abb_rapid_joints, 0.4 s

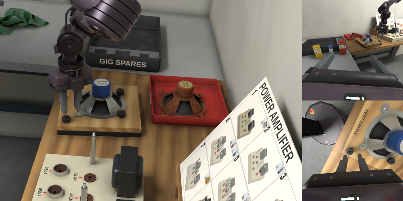R joints 46 57 -89 112 -62 -35 -123, 305 -216 85, 0 0 -100, 98 -20 0, 30. L joints 12 68 -62 66 8 73 -139, 408 350 162, 38 -91 -15, -93 -37 -8, 110. Torso joints 903. Base. Camera -425 -1094 840, 66 53 -53, 67 -73 10
T_ROB_R: MoveAbsJ [45.6,57.2,-88.8,111.8,-61.7,-34.6,-123.0], vmax, fine, tool0;
T_ROB_R: g_MoveTo 30.4;
T_ROB_L: MoveAbsJ [11.9,67.6,-62.5,66.3,8.2,72.8,-139.3], vmax, fine, tool0;
T_ROB_L: g_MoveTo 110.0;
Set_torso [903.2];
Set_base [0.0,0.0,0.0];

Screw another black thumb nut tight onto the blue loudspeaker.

T_ROB_R: MoveAbsJ [46.6,56.4,-91.2,112.8,-60.9,-35.4,-138.3], vmax, fine, tool0;
